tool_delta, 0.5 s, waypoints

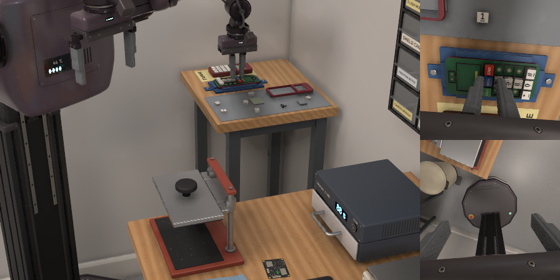R -207 522 1268, 0 100 0, -71 0 -71, 110. L 77 839 1995, 0 100 0, -96 0 -29, 17. Base. Camera 880, 0 47 88, 100 1 0

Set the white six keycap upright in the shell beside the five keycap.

R501500500500500500500 L620517508500500505500 B500500500
